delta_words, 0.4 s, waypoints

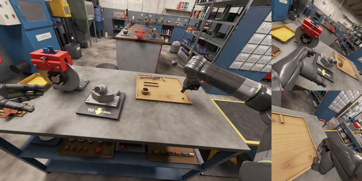R 340 360 475, 0 100 0, 77 0 64, 12, tips 17 28 106, 18 66 108, 6 44 74, -10 40 66, -21 39 59. L -306 251 238, 86 37 36, 42 -9 -90, 96, tips 15 12 123, 21 -106 124, 4 -106 125, -13 -107 122, -28 -104 102. Base. Head -26 28. Camera 435, 6 63 78, 100 -9 0

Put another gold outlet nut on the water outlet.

R right 19 down 25 away 2 cw 1 close 1t500500501i500500500m500500500r500500500l500500500 L right 0 B500500500
